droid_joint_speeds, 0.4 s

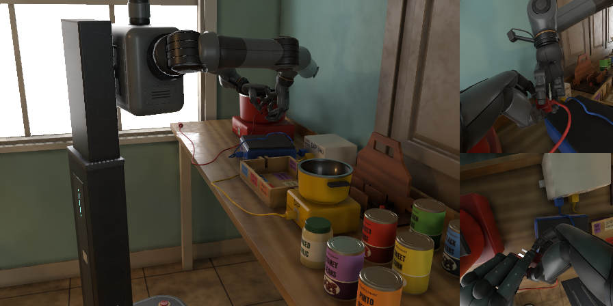R joints 84 32 -88 58 -62 72 -77, 585 68 181, -33 77 -55, 18 -52 -83, 38, tips 17 19 124, 26 74 125, 6 74 124, -13 40 66. L joints 47 67 -56 104 123 -24 -22, 596 87 183, -1 -61 -80, -72 56 -42, 10, tips 18 -28 123, 25 -64 125, 6 -45 64, -14 -42 57. Torso joints 710. Base. Camera -493 -1335 574, 52 80 -31, 84 -54 1

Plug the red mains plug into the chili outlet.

[0.00, 0.00, 0.00, 0.00, 0.00, 0.00, 0.00, 0.73, 0.000, 0.017, -0.003, -0.003, -0.018, 0.000, 0.000, -0.013, 0.000, 0.000, 0.000, 0.000, 0.00, 0.00, 0.00, 0.00, 0.00, 0.00, 0.00, 1.00, 0.000, 0.000, 0.000, 0.000, 0.000, 0.000, 0.000, 0.000, 0.000, 0.000, 0.000, 0.000, 0.000, 0.000, 0.000, 0.000]
